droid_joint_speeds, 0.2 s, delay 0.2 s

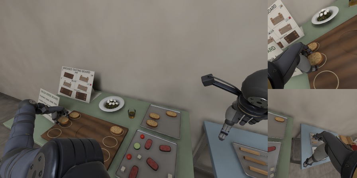R joints 106 10 -82 99 -110 97 -94, 505 58 328, 0 0 -100, 100 0 0, 96, tips 15 -12 123, 21 106 124, 4 106 125, -13 107 122, -28 104 102. L joints -43 43 91 60 77 -82 -49, 54 785 64, 7 -13 -99, -87 -49 0, 31, tips 15 -15 124, 15 -77 125, 6 -45 63, -10 -42 57, -22 -41 52. Torso joints 733. Base. Camera 107 71 618, 54 67 -51, 78 -63 0

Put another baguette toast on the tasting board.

[0.00, 0.00, 0.00, -0.01, 0.00, 0.00, 0.00, 0.00, 0.000, 0.000, 0.000, 0.000, 0.000, 0.000, 0.000, 0.000, 0.000, 0.000, 0.000, 0.000, 0.000, 0.000, 0.000, 0.06, -0.02, -0.06, -0.05, -0.02, 0.05, -0.06, 0.83, 0.000, 0.000, 0.000, 0.000, 0.000, 0.000, 0.000, 0.000, 0.000, 0.000, 0.000, 0.000, 0.000, 0.000, 0.000, 0.000, 0.000, 0.000, 0.00]
